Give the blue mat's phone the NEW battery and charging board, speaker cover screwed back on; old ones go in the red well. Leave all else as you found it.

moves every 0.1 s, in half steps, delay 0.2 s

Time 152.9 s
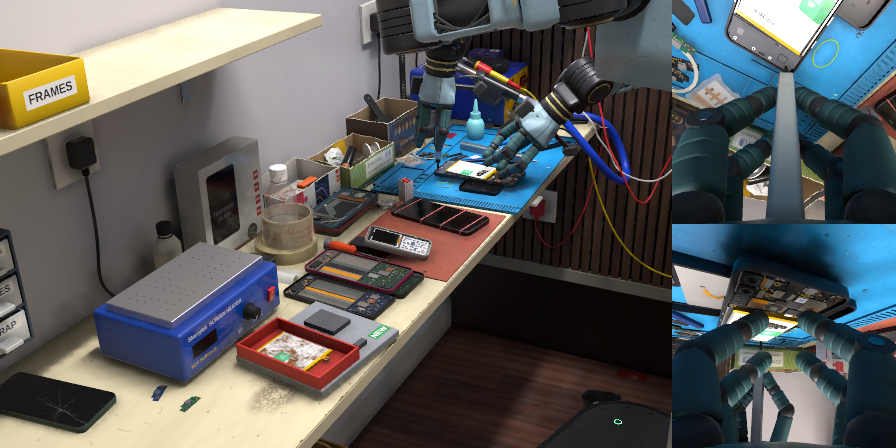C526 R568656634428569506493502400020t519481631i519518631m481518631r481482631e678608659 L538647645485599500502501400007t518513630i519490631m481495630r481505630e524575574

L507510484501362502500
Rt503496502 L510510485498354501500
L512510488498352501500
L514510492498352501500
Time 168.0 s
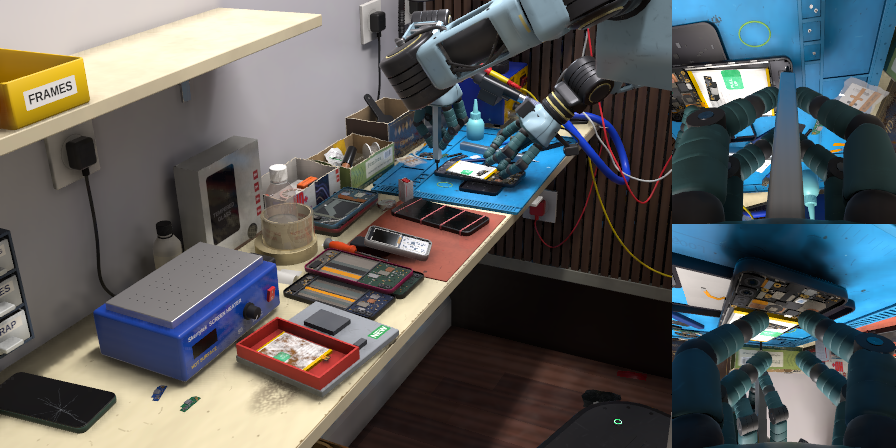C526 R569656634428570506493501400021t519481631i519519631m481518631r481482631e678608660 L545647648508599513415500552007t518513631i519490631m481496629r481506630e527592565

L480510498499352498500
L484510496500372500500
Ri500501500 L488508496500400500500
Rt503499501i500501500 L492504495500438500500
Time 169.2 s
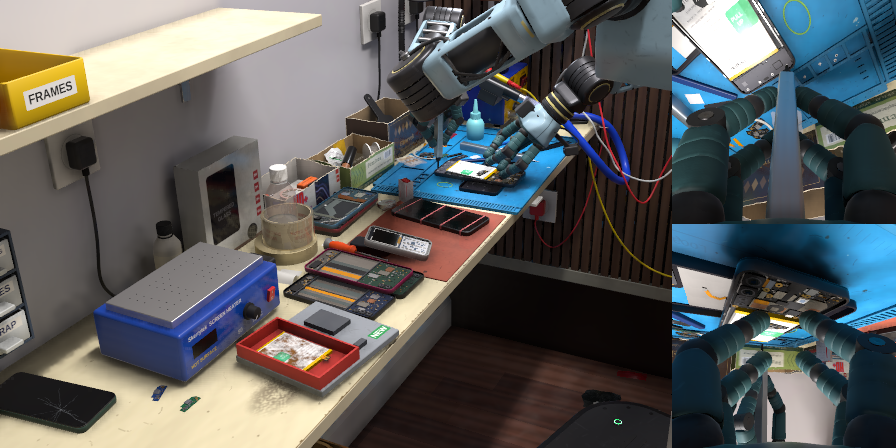C526 R569656634429570506493501400021t519482631i519519631m481518631r481482631e678608659 L542646649495599516405501468007t519513631i519490631m481496629r481506630e529595565

L514500489500652500500
Ri500497500 L512500486500654500500
L510500485500654500500
L507500484499654498500e505482523
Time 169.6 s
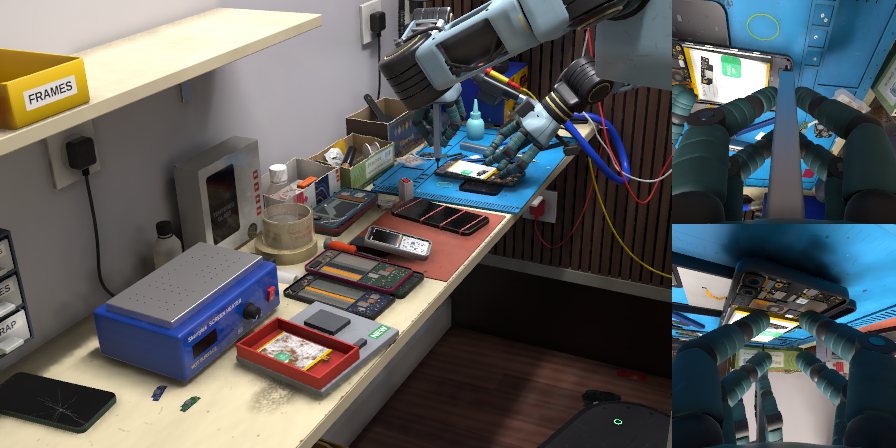C526 R569656634429570506493501400021t519482631i519519631m481518631r481482631e678608659 L545646647509599513414501551007t519513631i519490631m481496629r481506630e526591565

Rt503498501 L503500482499654498500
Ri500497500 L499500482500654500500
L494500483500652500500
L488500484500652500500
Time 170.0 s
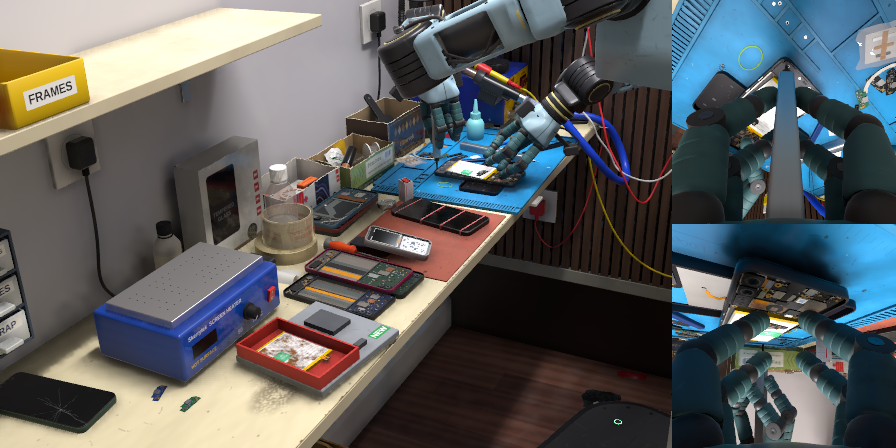C526 R569656634429570506493501400021t519482631i519519631m481518631r481482631e678608659 L547646644516599501485501599007t519513631i519490631m481496629r481506630e526588569

L486500485500652500500
L483500487500654500500
L481500493500654500500
L479500496500654500500
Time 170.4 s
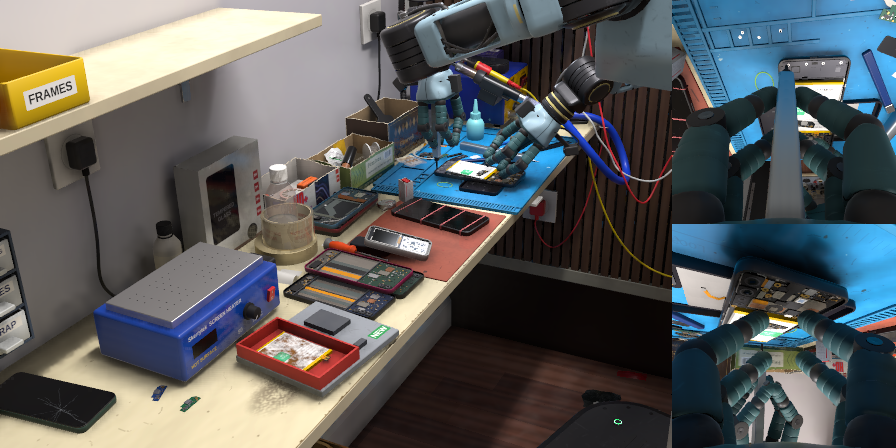C526 R569656634429570506493501400020t519482631i519518631m481518631r481482631e678608659 L545646641511599489566501575007t519513631i519490631m481496629r481506630e527584573

L479500501500654500500
L482498504498654501500
L484500508498652501500
L485498514498652501500
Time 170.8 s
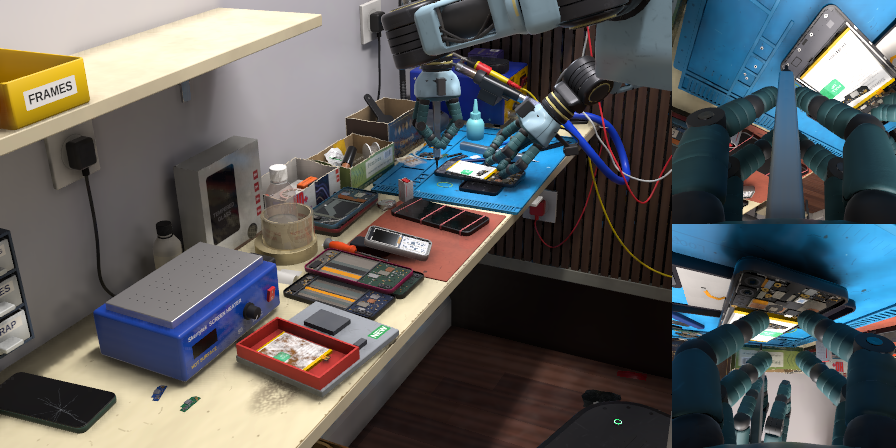C526 R569656634428570506493501400020t519482631i519518631m481518631r481482631e678608660 L541646640498599485600501496007t519513631i519490631m481496629r481506630e527580575

L486500516500652500500
L490500518499652498500e486488488
L493502519499644498500
Ri500497499 L498506513500604500500
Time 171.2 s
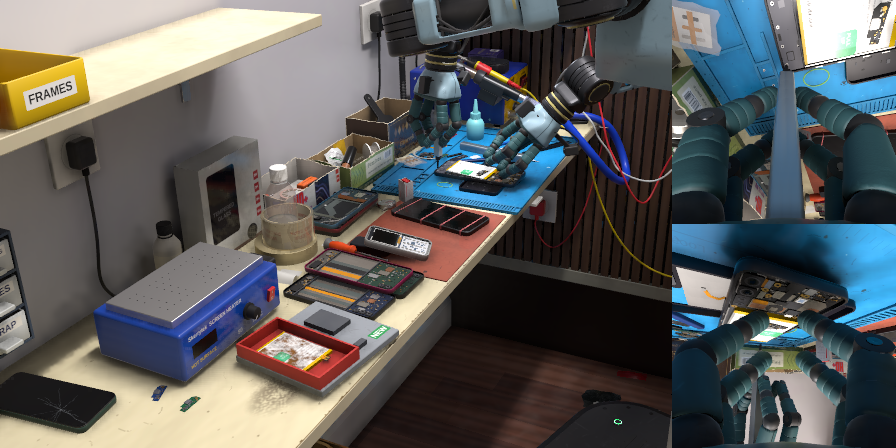C526 R569656634428570506493501400020t519482631i519518631m481518631r481482631e678608660 L539645643486599491561502421007t519513631i519490631m481496629r481506630e526576576

Rt503499501 L498508508500558500500
L500512504
Rt503499502 L501514502
Ri500499500
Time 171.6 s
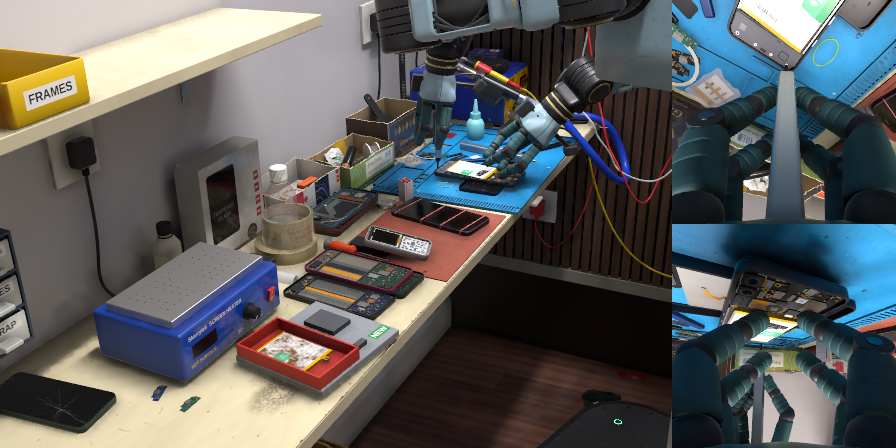C526 R569656634429570506493501400019t519482631i519517631m481518631r481482631e678608660 L538646645484599502500501400007t519513631i519490631m481496629r481506630e524575574

Rt503498502
Ri500501500
Ri500502500
Rt503497501
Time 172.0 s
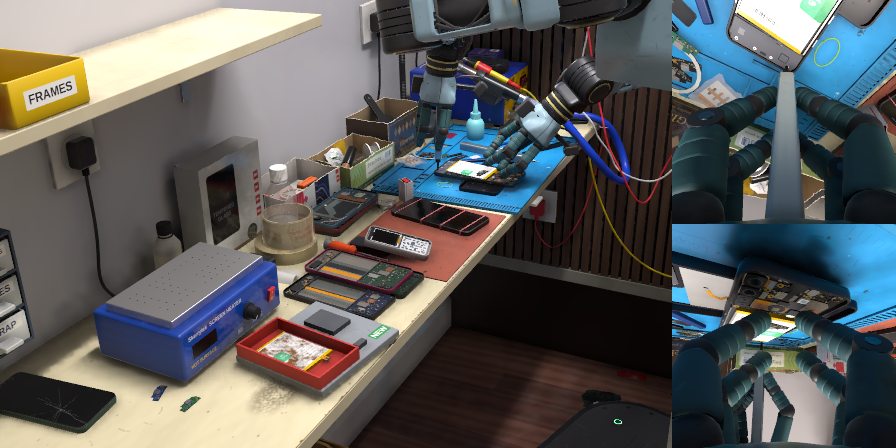C526 R569656634429570506493502400017t518483631i519517630m481518631r481482631e678608659 L538647646484599502497501400007t518513631i519490631m481496629r481506630e524575574

Ri500502501
Ri500502501 L499508498500486500500
Rt504497502 L499508494500464500500
Rt504497502i500503501 L501508490500430500500
L502508485500396500500
Ri500503501 L504510484500370500500
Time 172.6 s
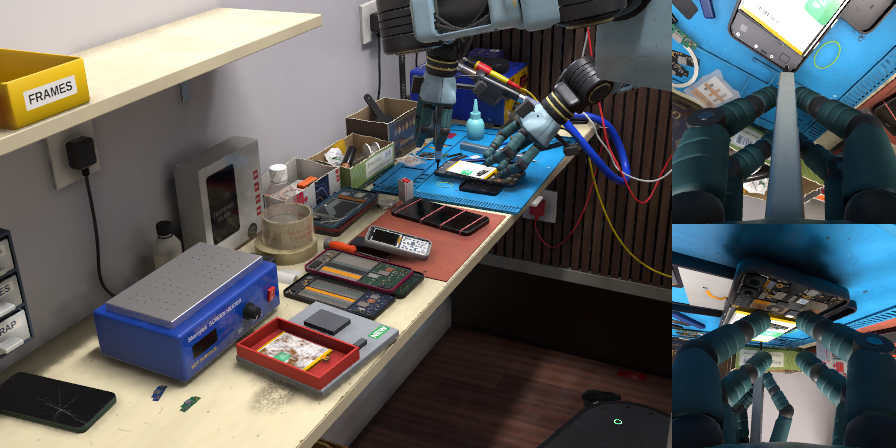C526 R569656634429570506493502400018t518483631i519517631m481518631r481482631e678608659 L538647645484599500508501400007t518513631i519490631m481496629r481506630e524575574

Rt503496501i500503501 L508510483500358500500
L514510484500352500500
L516510488500350500500
Ri500504501 L516510492499350498500
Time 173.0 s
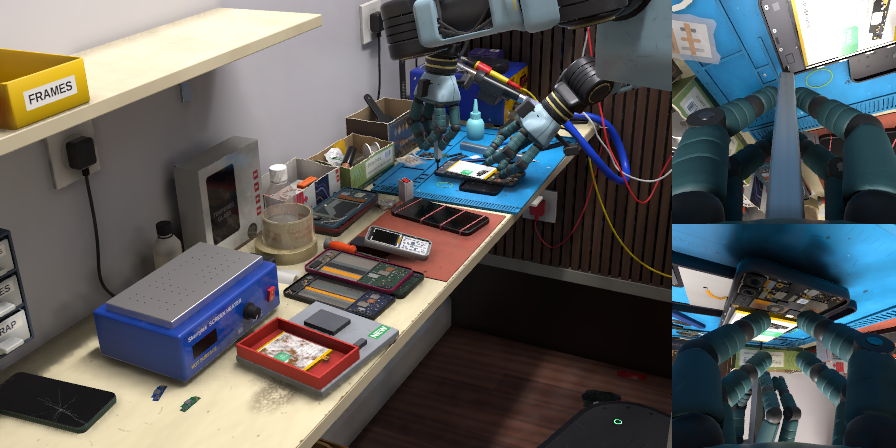C526 R569656634428570506493502400019t519482631i519517631m481518631r481482631e678608659 L539647642488599490571502429007t518513631i519490631m481496629r481506630e526577576

L518508496499350498500
L521508499499350498500
L521508504497350499500
Rt504496502i500505502 L519508507497350499500e503530486
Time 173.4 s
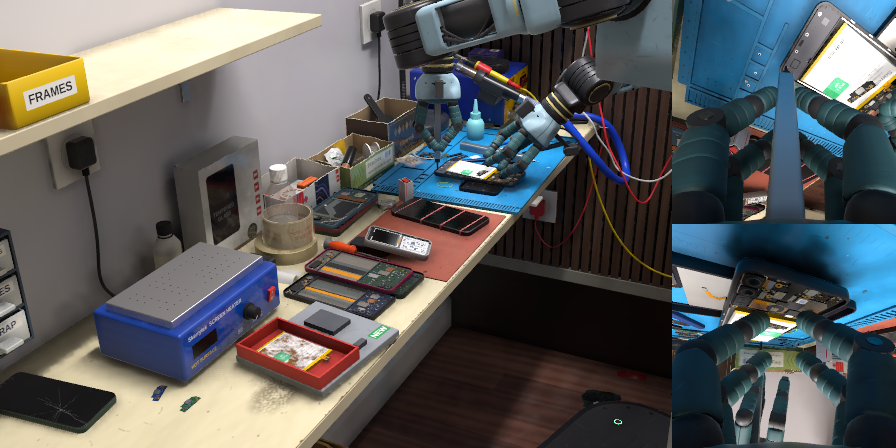C526 R569656634428570506493502400019t519482631i519517631m481518631r481482631e678608659 L542647640500599485600501506007t518513631i519490631m481496629r481506630e528580576

L515508510499352498500e500532481
L511508514499352498500
L508508516499350498500
Rt503496502 L506508517499350498500
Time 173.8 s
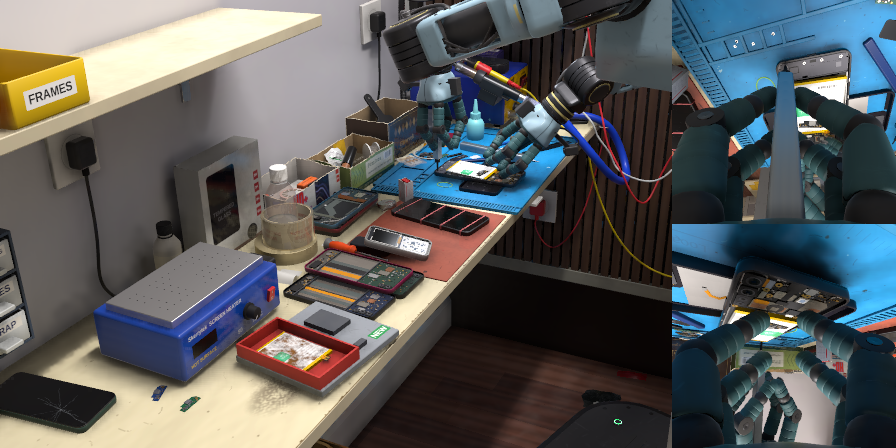C526 R569656634428570506493502400019t519482631i519518631m481518631r481482631e678608660 L546647642511599490562501579007t518512631i519489631m481496629r481506630e528584574

L501508518499350498500
L496508516501350497500
Ri500504501 L492508517501350497500
L489508516501350497500e505530478
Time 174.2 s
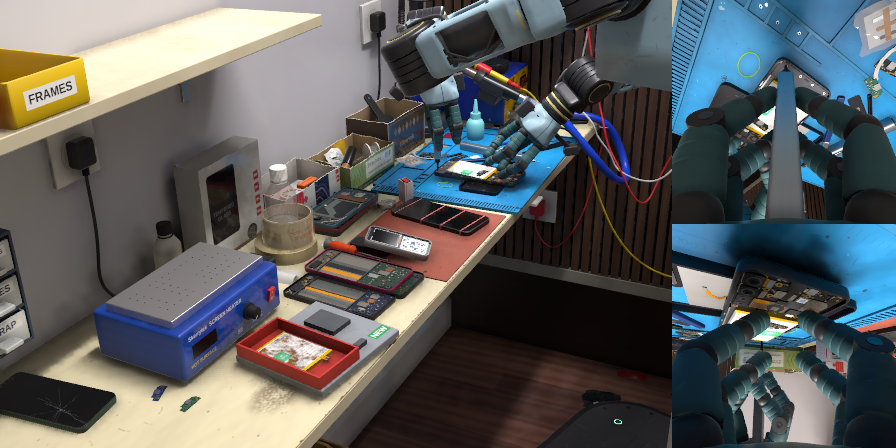C526 R569656634428570506493502400020t519482631i519518631m481518631r481482631e678608660 L547647645515599502482501598007t518512631i519489631m481496629r481506630e527588570

Rt503495502 L486508516499350498500
L482508513499350498500
L481508507501350497500
L480508503502350499500
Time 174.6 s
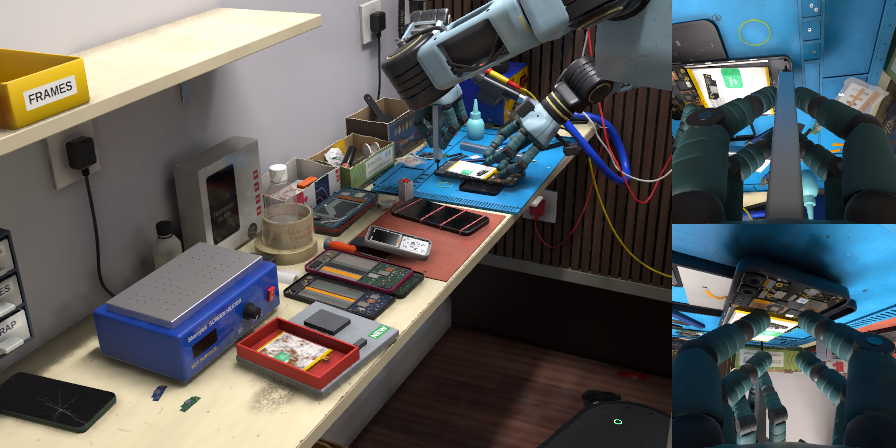C526 R569656634428570506493502400020t519482631i519518631m481518631r481482631e678608659 L546647648509599513414501552007t518513631i519490631m481496629r481506630e527592566

L480510498502350499500
L482510497500364500500
L485510495500386500500
L488506496500420500500
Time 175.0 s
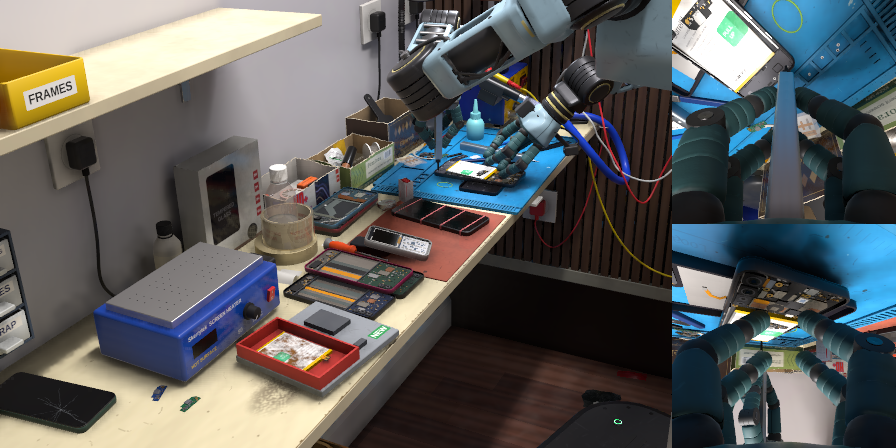C526 R569656634428570506493502400020t519482631i519518631m481518631r481482631e678608659 L542647649496599515405501470007t518513631i519490631m481496629r481506630e529596565

L493500497500454500500
L497496499500492500500
L504494502500528500500
Rt502494502 L507492503502568499500
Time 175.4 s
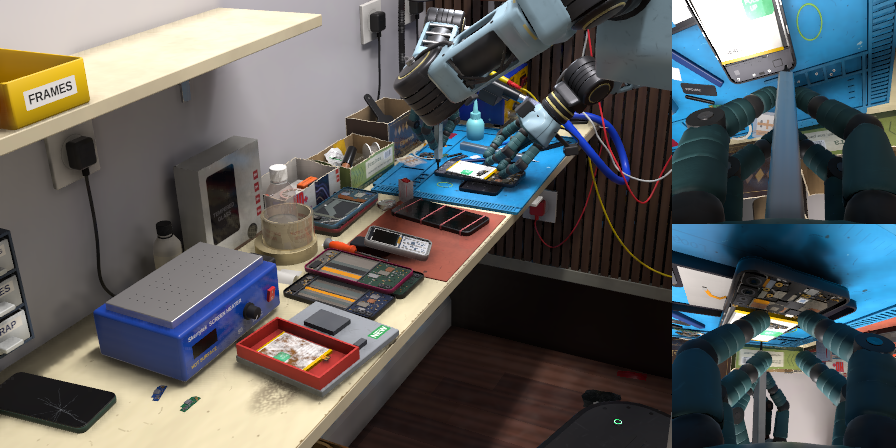C526 R569656634428570506493502400020t519482631i519518631m481518631r481482631e678608659 L540647648490599512426501433007t518513631i519489631m481496629r481506630e532598566

Ri500504500 L512494504502606499500
L515496502500634500500
L517500501500646500500i499525487
Ri500503501 L517500497500652500500
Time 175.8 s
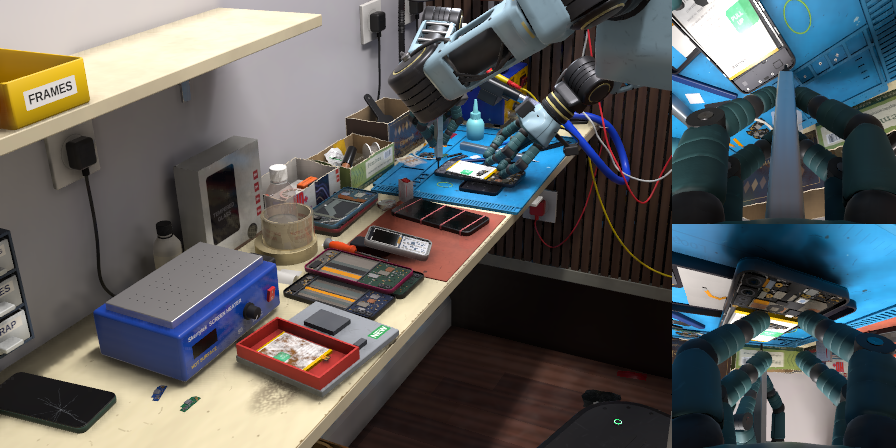C526 R569656634429570506493501400020t518482631i519518631m481518631r481482631e678608659 L542646649496599516405501468007t519513631i519489631m481496629r481506630e530596565

L515500493499652498500
L513500490499654498500
Rt503494502 L511500484500654500500
Ri500502501 L510500482500654500500
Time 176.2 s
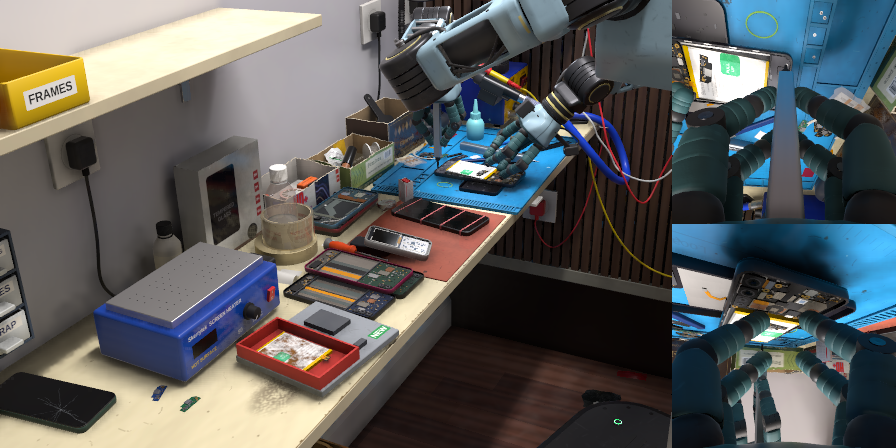C526 R569656634429570506493501400021t518482631i519519631m481518631r481482631e678608659 L545646648509599513414501551007t519512631i519489631m481496629r481506630e527592565

L505500481500654500500e505482523
L501500483499652498500
L497500480499652498500
L494500483500652500500
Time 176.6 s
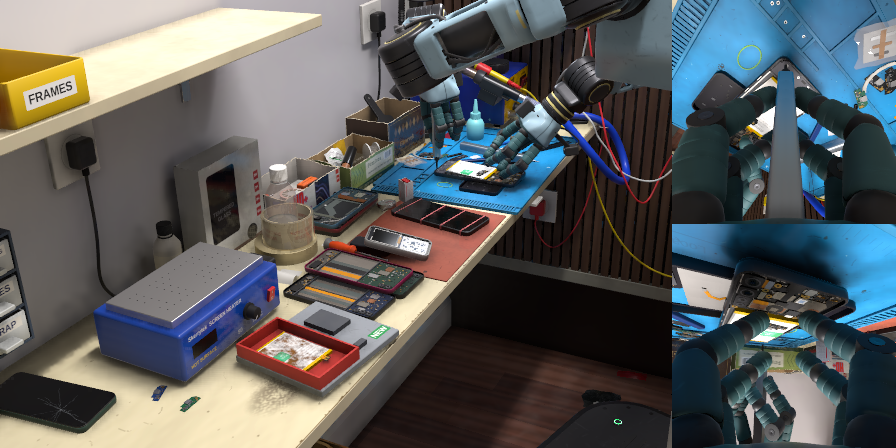C526 R569656634429570506493501400021t518482631i519519631m481518631r481482631e678608659 L547646644515599501485501599007t519512631i519489631m481496629r481506630e527588569

L490500483500654500500
Rt504495501i500501501 L484500486500654500500
L481500488500654500500
L479500492500654500500
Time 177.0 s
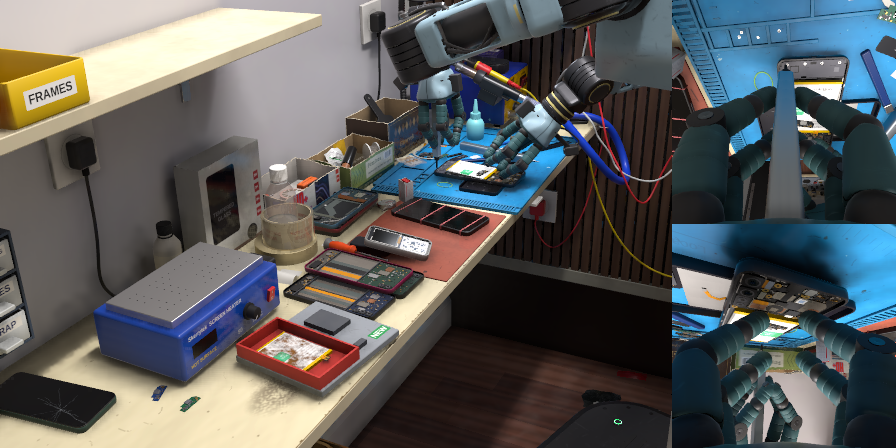C526 R569656634429570506493501400021t518482631i519519631m481518631r481482631e678608659 L545646641511599489566502575007t519512631i519489631m481496629r481506630e528584573

Ri500501502 L480500498500654500500
Rt503495502 L482502504498652501500
L482500509498652501500
Rt503496502 L483500510498652501500
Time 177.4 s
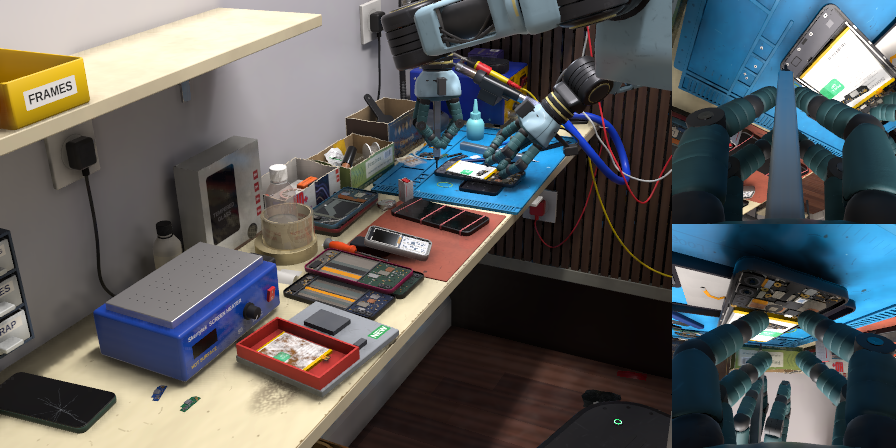C526 R569656634428570506493501400021t519481631i519518631m481518631r481482631e678608659 L541646640498599485600502496007t519512631i519489631m481496629r481506630e527580575

Ri500502501 L483500515499654498500
L487500517499654498500e486488488
L492500517500652500500
Rt503496502i500502500 L497502514500626500500
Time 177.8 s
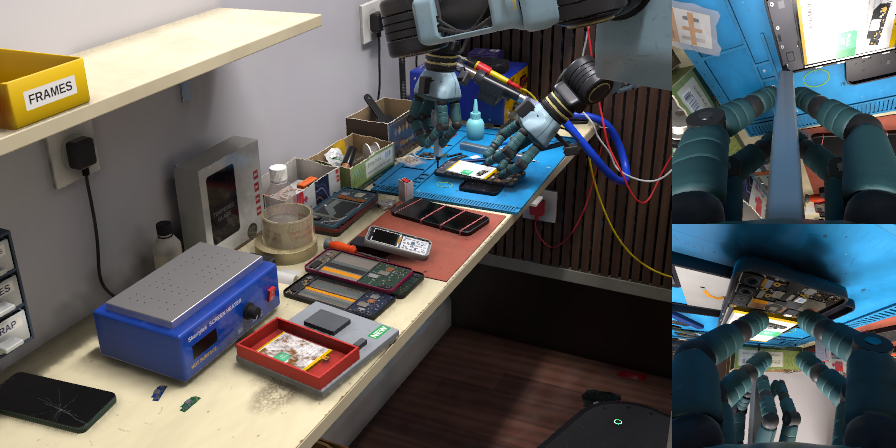C526 R569656634428570505493501400020t519481631i519518632m481518631r481482631e678608660 L539645643487599492561502421007t519512631i519489631m481496629r481506630e526576576

L498506508500580500500
Rt503497502 L498510504
L499514503
L500514500
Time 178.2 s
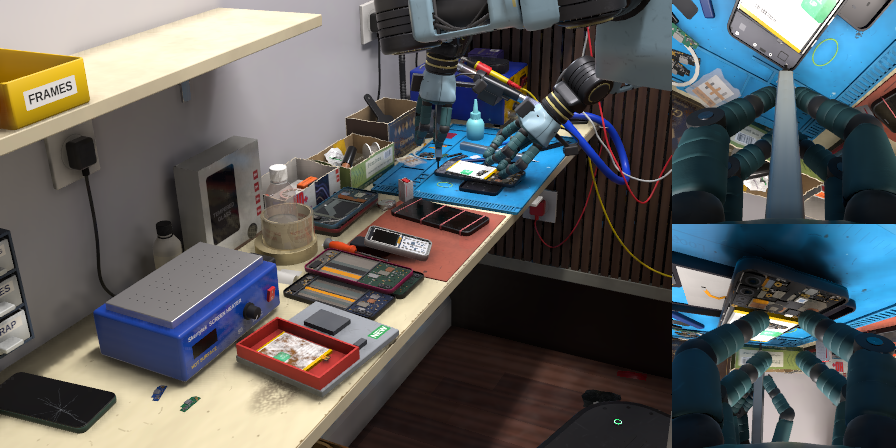C526 R569656634428570506493501400021t519482631i519519631m481518631r481482631e678608660 L538646645484599502500502400007t519512631i519489631m481496629r481506630e524575573

Rt502496502
L500510500500500500500
Ri500501500
Ri500501500
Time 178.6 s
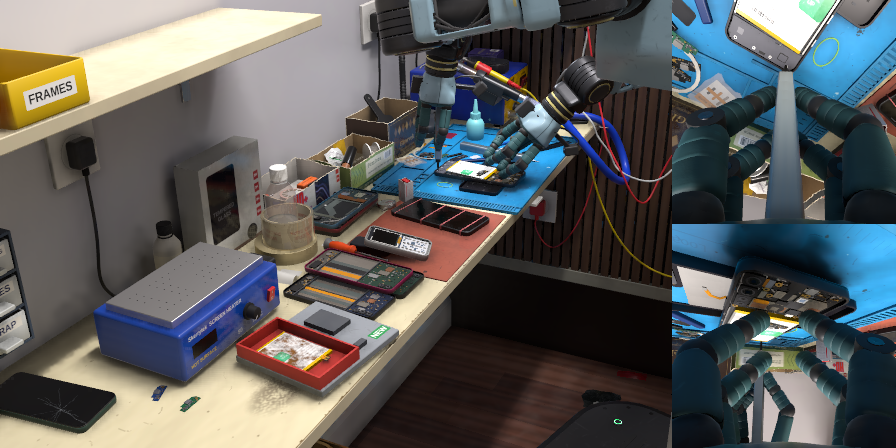C526 R569656634428570506493501400021t519482631i519519631m481518631r481482631e678608659 L538647645484599502497502400007t518512631i519490631m481496629r481506630e524575573

Rt503496502i500500501
Ri500500501 L499510498500496500500
Ri500499500 L498510497500476500500
L499510494500450500500
L500508488500412500500
Rt503496501 L504508484500382500500
L507508481500362500500t500485493i499525486
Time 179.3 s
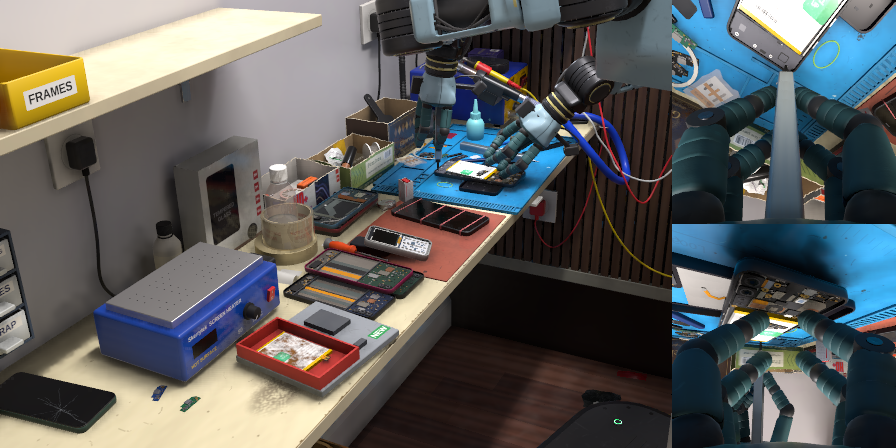C526 R569656634428570506493501400020t518482632i519518631m481518631r481482631e678608659 L538647645484599501508502400007t518512631i519490631m481496629r481506630e524575574

L511508484498352501500
L513508487497350499500
L517508490497350499500
L519510493498350501500
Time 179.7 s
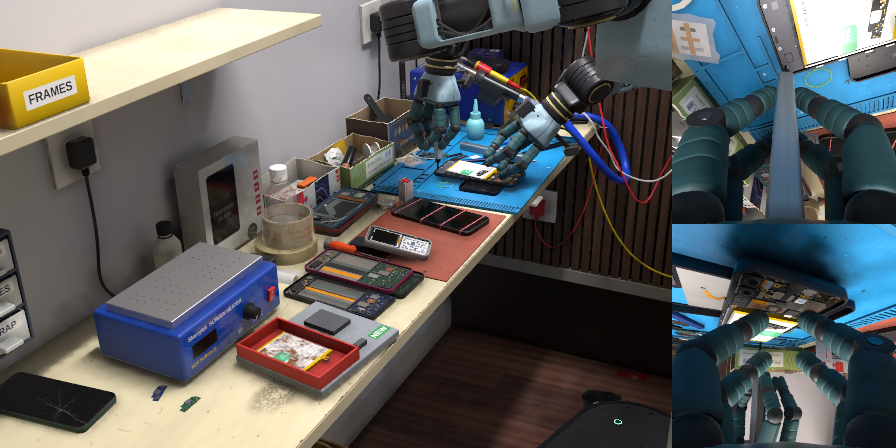C526 R569656633428570506493501400020t518481631i519518631m481518631r481482631e678608659 L539647642488599491571502429007t518512631i519489631m481496629r481506630e526578575

Rt503497501 L520510497498350501500
L520510502500350500500
L518508506499352498500e504530488
L518510510499352498500e504532488
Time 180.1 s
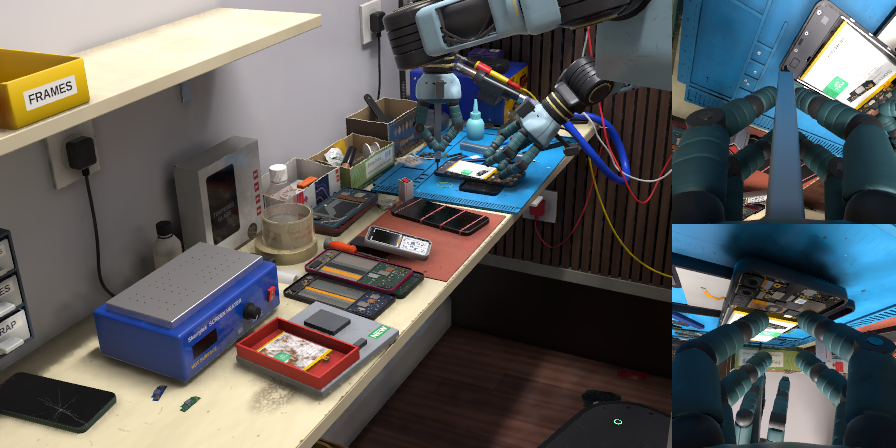C526 R569656633428570506493501400021t518481631i519518631m481518631r481482631e678608659 L542647640499599485600502506007t518512631i519489631m481496629r481506630e528581576

Rt503498502 L516510514499350498500e501530483
Ri500501500 L512510516499350498500t501485493i499525486e500530481
L507510519499350498500i499525486
L501510521498350497500i499525486
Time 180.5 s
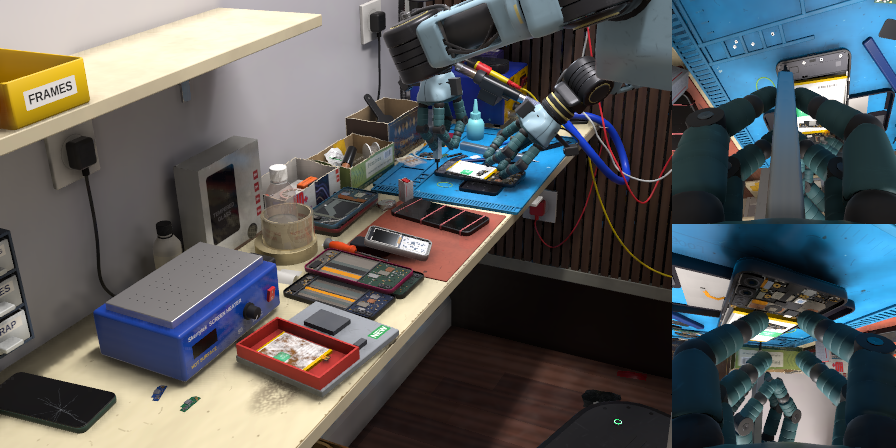C526 R569656633428570506493501400020t518481631i519518631m481518631r481482631e678608659 L546647642511599490562501579007t518512631i519489631m481496629r481506630e528585573

L495510519500350496500i499525486
L493510519501350497500i499525486
Ri500499500 L489510516501350497500i499525486
L486510516499350498500i499525486
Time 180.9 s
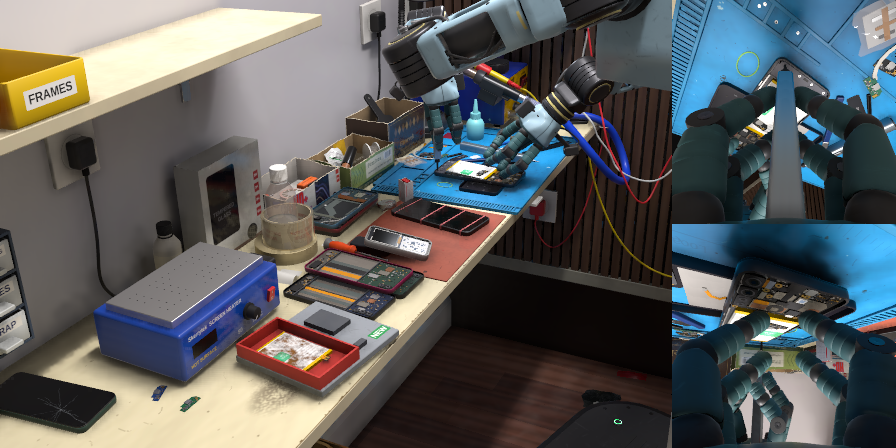C526 R569656634428570506493502400020t518482631i519519631m481518631r481482631e678608659 L547647645515599501482501598007t519512631i519489631m481496629r481506630e528589570

Rt503497501i500499501 L482508513501350497500
L480508510501350497500
L482508504502352499500e517532490
L480508503500352500500
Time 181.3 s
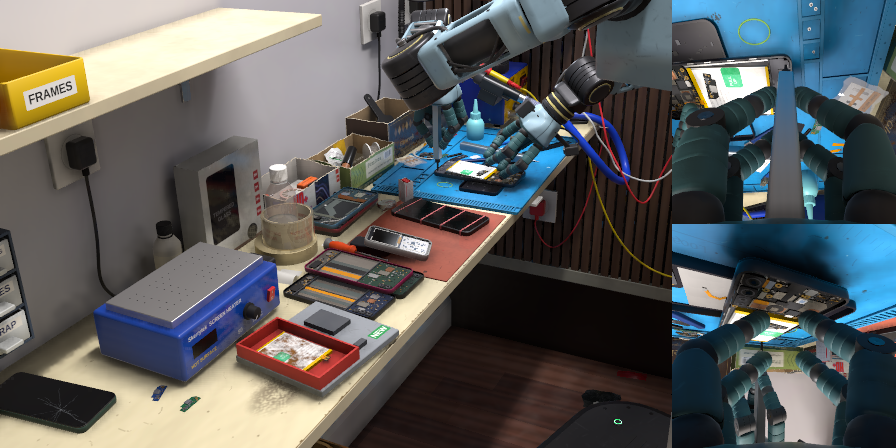C526 R569656634428570506493502400020t518482631i519519631m481518631r481482631e678608659 L545647648509599512414501552007t519513631i519490631m481496629r481506630e528592566

L482508497500354500500
L482508494502372499500
L488506491502400499500
L491502494502438499500
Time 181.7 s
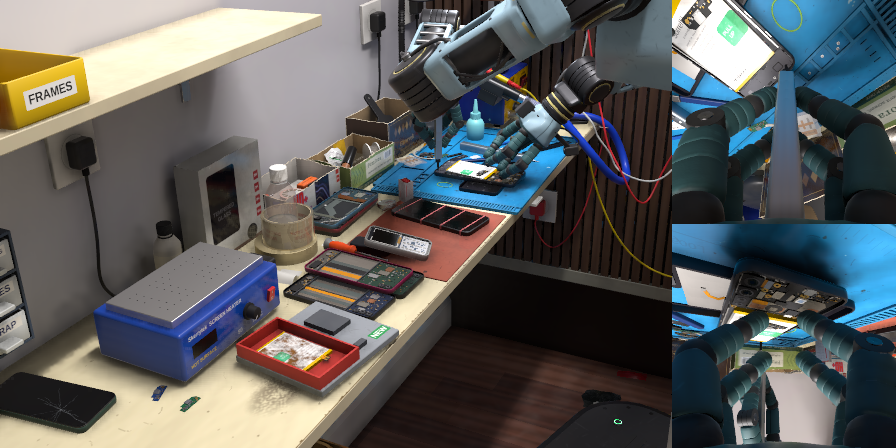C526 R569656634428570506493501400020t518481631i519518631m481518631r481482631e678608660 L542647649496599515404501471007t519513631i519490631m481496629r481506630e531597565

L495498496500472500500
L498494501500512500500
Rt503498501 L503492505500546500500
L509492506500588500500
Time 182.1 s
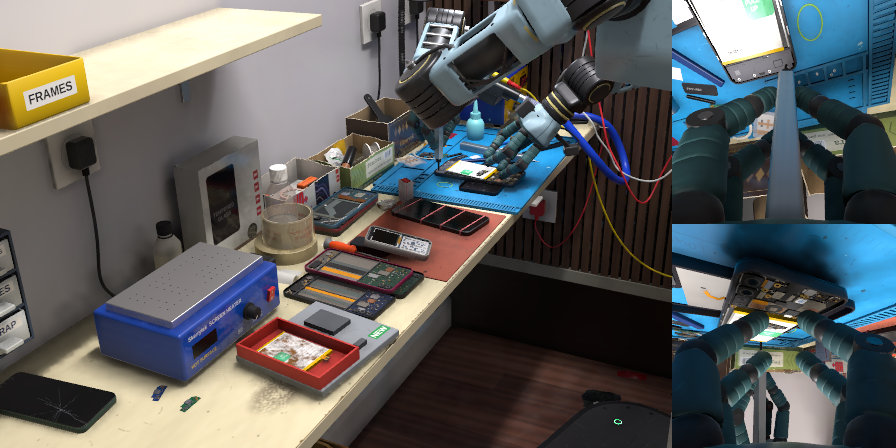C526 R569656634428570506493501400020t518481631i519518631m481518631r481482631e678608660 L540647648491599513426502433007t519513631i519490631m481496629r481506630e533599565

L514496508499622498500
L518500506499642498500
Rt503499501 L519502500500650500500
Ri500500499 L518500496500652500500
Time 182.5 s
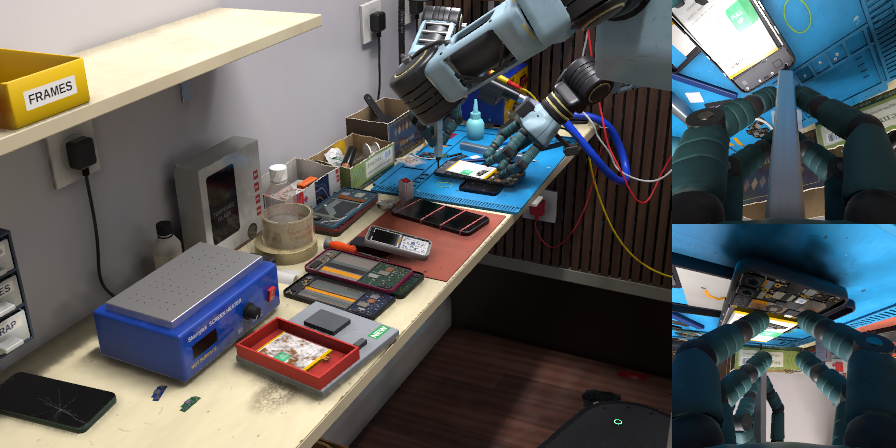C526 R569656634428570506493501400020t518482631i519518631m481518631r481482631e678608660 L542645649496599515405501468007t519513631i519490631m481496629r481506630e530596565

L518500491500654500500
L516500488500654500500
Rt504498501i500499500 L512500486500654500500
L507500481499652498500
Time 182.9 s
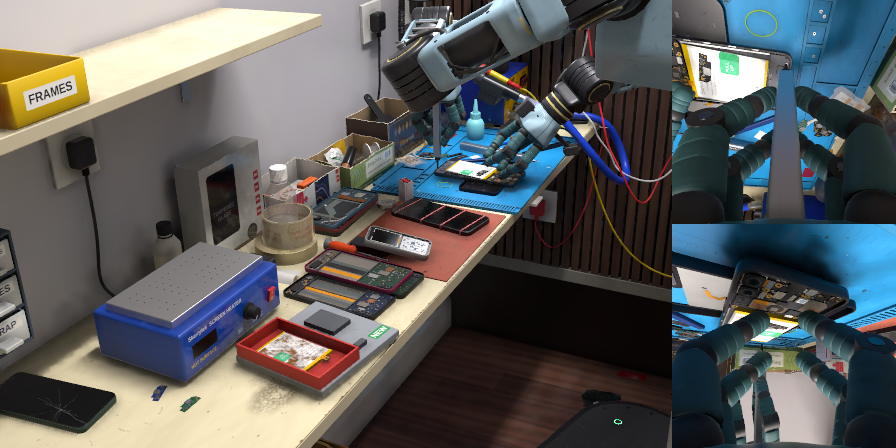C526 R569656634429570506493501400020t518482631i519519631m481518631r481482631e678608660 L545646648509599512414501551007t519513631i519490631m481496629r481506630e528592566

L502498480499652498500
Rt503497502 L496500479499654498500
L494500478502654499500
Ri500499501 L490500480500654500500
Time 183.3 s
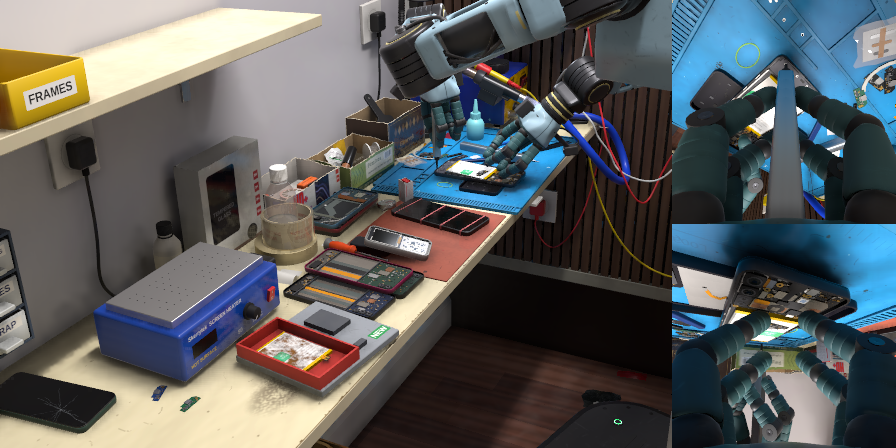C526 R569656634429570506493502400019t519483631i519518631m481518631r481482631e678608659 L547646645515599500485502599007t519513631i519490631m481496629r481506630e527588570

L489498481500652500500e504482518
L483500484500654500500e504484518
Rt503497502 L479500489500654500500
L478500495500654500500
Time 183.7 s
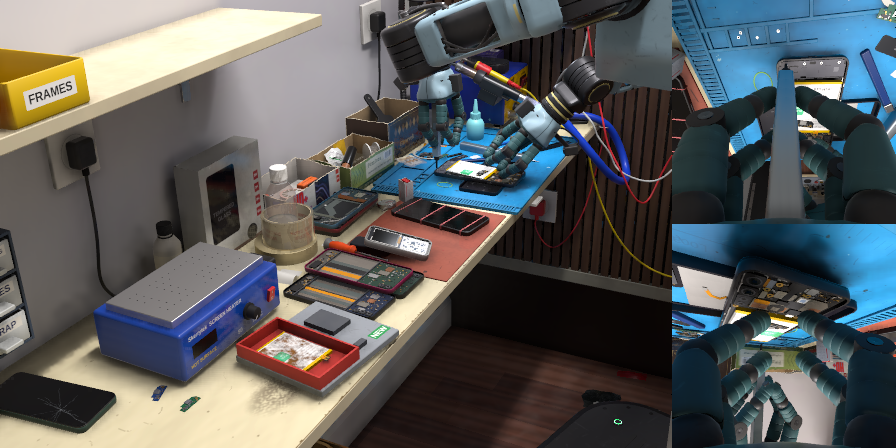C526 R569656634429570506493502400019t519482631i519518631m481518631r481482631e678608659 L545645641510599489567502575007t519513631i519490631m481496629r481506630e528584574

L478500499500652500500
Rt503496501 L480500505498652501500
L480500510498652501500
L481500511498652501500
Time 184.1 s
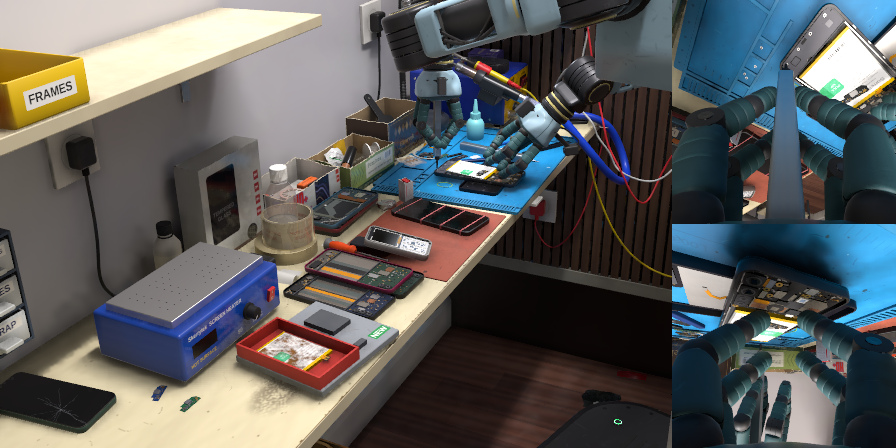C526 R569656634428570506493501400019t519483631i519518631m481518631r481482631e678608660 L542645640498599485600502496007t519513631i519490631m481496629r481506630e527580575

L485500514500652500500
Ri500501500 L489500516500654500500
Rt503497502 L494500518499646498500
L497504514500604500500
